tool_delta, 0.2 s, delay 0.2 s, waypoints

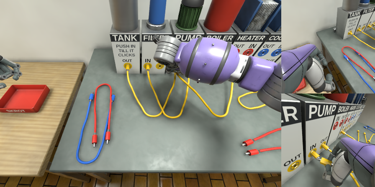R 151 414 449, -11 95 30, 94 0 34, 4, tips 17 34 106, 18 59 109, 6 46 61, -10 44 54. L -398 309 277, 42 87 -26, -17 -20 -96, 15, tips 17 -26 106, 17 -68 108, 6 -43 74, -10 -40 66. Base. Head 0 52. Camera 501, 0 79 62, 100 0 0

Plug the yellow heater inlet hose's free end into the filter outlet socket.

R500500500500500500496t502513493i503486492m500499501r500500500 L500500501500500500501t500499500i500499501m500500500r500500500 B505531500 E501500
